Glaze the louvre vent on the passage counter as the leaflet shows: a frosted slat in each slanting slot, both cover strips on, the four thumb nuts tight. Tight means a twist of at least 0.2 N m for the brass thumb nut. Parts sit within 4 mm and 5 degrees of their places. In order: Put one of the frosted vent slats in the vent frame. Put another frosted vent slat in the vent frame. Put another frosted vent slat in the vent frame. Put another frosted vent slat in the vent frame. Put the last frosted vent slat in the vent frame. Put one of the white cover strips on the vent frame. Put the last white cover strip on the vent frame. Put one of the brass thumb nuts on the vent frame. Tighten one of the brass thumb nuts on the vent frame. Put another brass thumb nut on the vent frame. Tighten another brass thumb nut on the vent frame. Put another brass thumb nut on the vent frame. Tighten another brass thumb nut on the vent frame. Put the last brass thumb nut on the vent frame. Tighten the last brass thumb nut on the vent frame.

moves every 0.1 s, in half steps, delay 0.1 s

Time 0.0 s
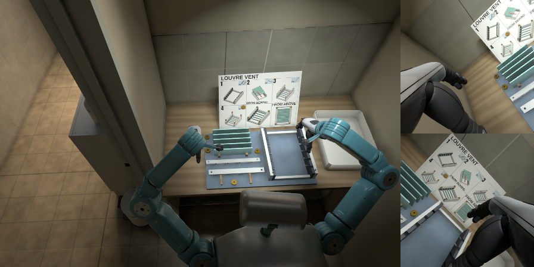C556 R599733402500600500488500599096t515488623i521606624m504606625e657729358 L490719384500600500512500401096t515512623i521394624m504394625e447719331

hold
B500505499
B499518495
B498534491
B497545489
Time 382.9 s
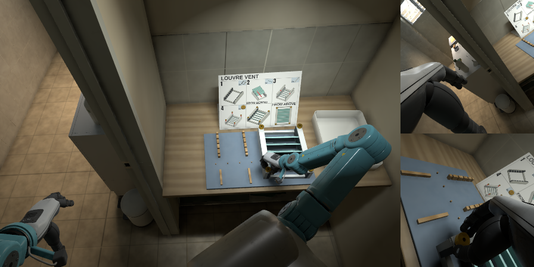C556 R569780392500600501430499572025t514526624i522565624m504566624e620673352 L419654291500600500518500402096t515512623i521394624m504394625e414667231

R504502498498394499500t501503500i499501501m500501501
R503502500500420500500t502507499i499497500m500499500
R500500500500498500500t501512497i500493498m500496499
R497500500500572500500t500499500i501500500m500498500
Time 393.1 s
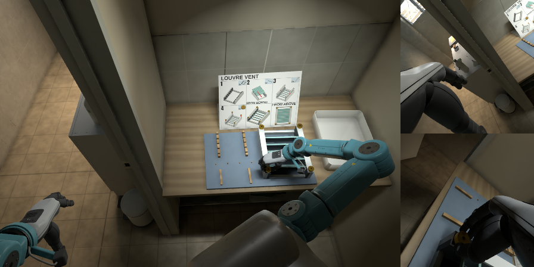C556 R570781391500600500404500527018t515529624i521562625m504561625e627683349 L419654291500600500518500402096t515512623i521394624m504394625e414667231

R499498502500596500500t503525492i499483494m501491497
R499498504499600502500t505528490i499482493m501490496e453444528
R501500506500604500500t509532487i499481492m500487494
R505500506501608498500t514536484i499481491m500485493
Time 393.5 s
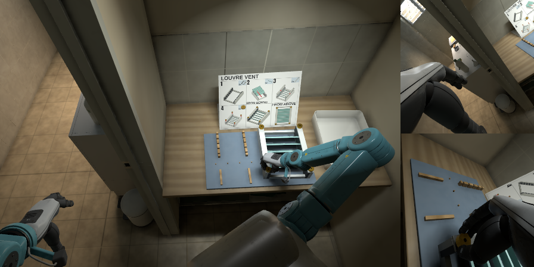C556 R568781391499600500445500584016t505530623i522558624m504563626e618672354 L419654291500600500518500402096t515512623i521394624m504394625e414667231

R508500503501588498500t510519495i499491497m500492497
R506500499498544499500t504498501i499501500m501501500
R502500497498512499500t504496501i498501500m501503501
Rt504495501i499501499m501503500
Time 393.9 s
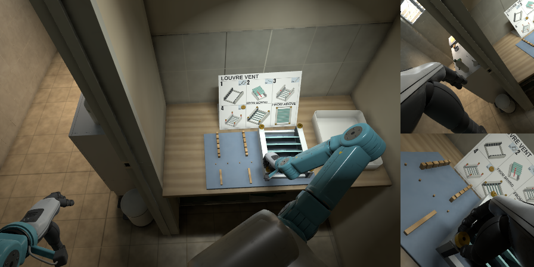C556 R570781392500600500482500598019t505529623i523562625m504563625e616674357 L419654291500600500518500402096t515512623i521394624m504394625e414667231

R500500497500500500500t502496500i499500499m500503500
Rt500496500i499500499m500503500
Rt503494501i498507500m500508500
Rt505496501i499508500m500506500
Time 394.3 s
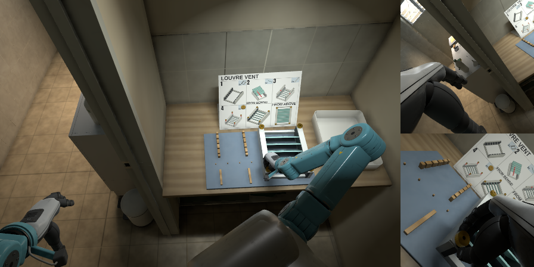C556 R570781392500600500482500598027t507525623i522565625m505567626e616674357 L419654291500600500518500402096t515512623i521394624m504394625e414667231

Rt506497501i498509500
R500500500t505499501i499503501
Rt503500500
Ri500498500
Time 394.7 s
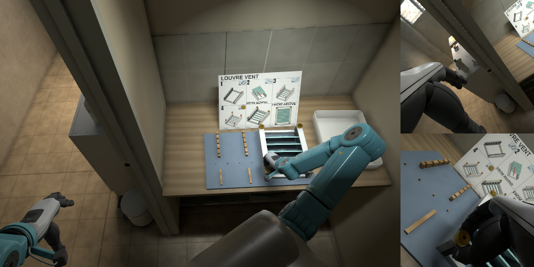C556 R570781391500600500482500598036t514522625i521573626m505571625e617674357 L419654291500600500518500402096t515512623i521394624m504394625e414667231

hold
Rt501500500
hold
R499500502500476500500
R498500503502432501500
R499498502502402501500
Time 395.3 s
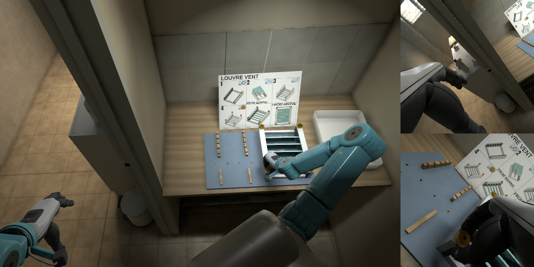C556 R569781392500600500476500597034t515522624i521571625m505571625e617674356 L419654291500600500518500402096t515512623i521394624m504394625e414667231

R502500497500390500500
R505502496500388497500t500502500m500499500
R504502498500390497500t500507499i500496499m500497499e540566481
R503500500500414500500t500502500i500499500m500499500
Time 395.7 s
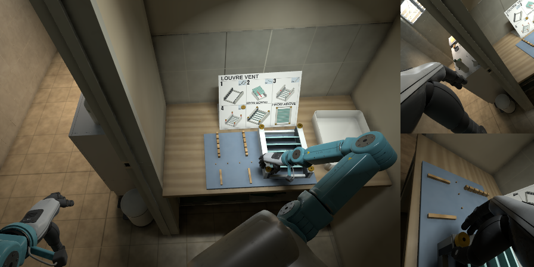C556 R570781392500600501410500544033t515523624i521571625m505571625e626681349 L419654291500600500518500402096t515512623i521394624m504394625e414667231

R500500500499456502500t500506499i500496499m500497499
R500500500t500497501i500501501m499501501
Rm499500500
hold
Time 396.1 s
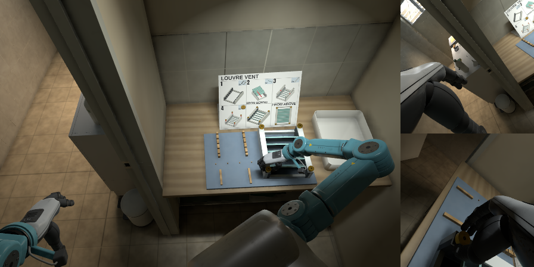C556 R570781391500600500401500516028t515526624i521569625m504569625e627685349 L419654291500600500518500402096t515512623i521394624m504394625e414667231

hold
hold
Rt500506500i500494500m500495500
hold
Rt500507500i500494500
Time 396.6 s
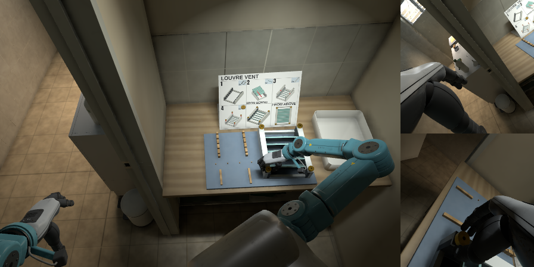C556 R570781392500600500401500517024t515527625i521566626m504566625e627684349 L419654291500600500518500402096t515512623i521394624m504394625e414667231

Rt500501500i500494500m500495500
Ri500499499m500495500
Rt500500499i500499499m500495500
Rt501511497i500493498m501499499
Rt502524492i500484495m501495497
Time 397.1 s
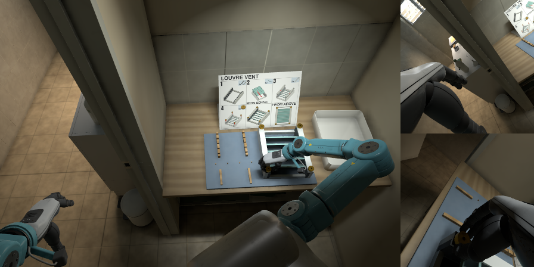C556 R570781392500600500401500517022t515527625i521564625m504562626e627684349 L419654291500600500518500402096t515512623i521394624m504394625e414667231

Rt503530489i499480493m501493496
Rt503528490m500492496
R499500502500524500500
R500500503500568500500
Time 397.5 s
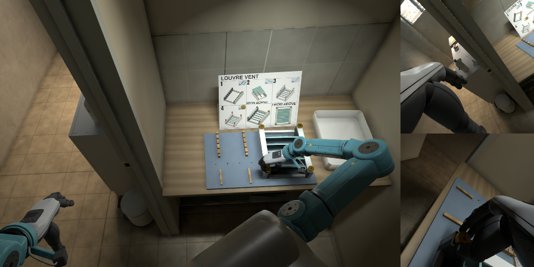C556 R570781391500600500401500517018t515530624i521562625m504563625e627685349 L419654291500600500518500402096t515512623i521394624m504394625e414667231

R500500503500600500500t504531488i499480493m501491497
R499498504500610500500t505534486i499478491m501490496
R500498507500612500500t509537483i498477490m501487495
R503500507501612498500t513537483i497480491m500486494
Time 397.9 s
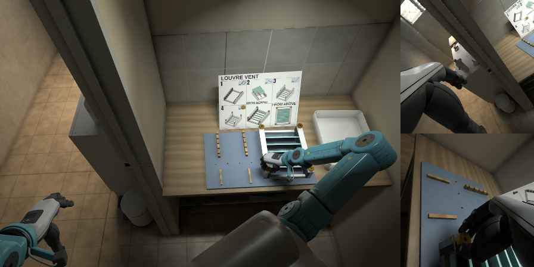C556 R569781391499600499437500577015t507531624i523558625m504564625e618672354 L419654291500600500518500402096t515512623i521394624m504394625e414667231

R506500502501588498500t510519495i498491497m500492497
R510498500500546497500t506499501i500503501m500499500
Rt502497500i501505501m501498499
Rt498496500i501507501m501499499
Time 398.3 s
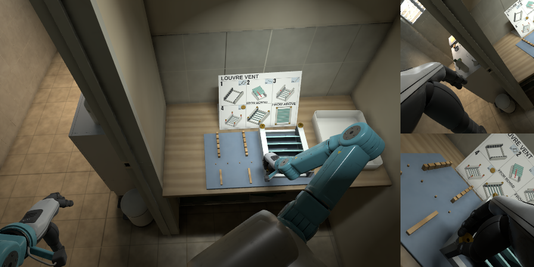C556 R569781391499600500481500598013t510532624i522554624m504567626e616674357 L419654291500600500518500402096t515512623i521394624m504394625e414667231

Rt499497500i500505501m500500499
Rt499497500i500504500m500501499
Rt502493500i500511500m500507499
Rt504494500i499511500m500508499
